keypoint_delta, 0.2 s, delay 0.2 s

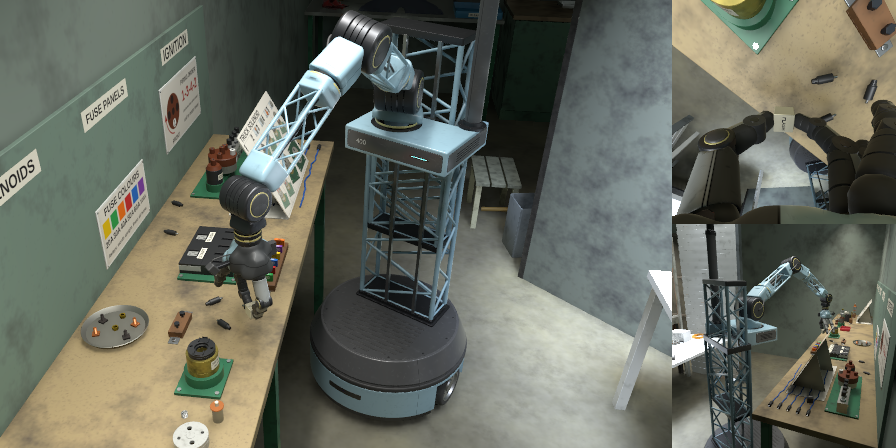R -172 906 1140, 0 100 0, -56 0 83, 21, tips 0 -24 175, 30 115 164, 0 21 177, -30 115 164. Camera 1003, 1 52 86, 100 -2 0

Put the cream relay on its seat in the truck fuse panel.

R463477575494500515505500484t500521491i500487508m500467485r500487508
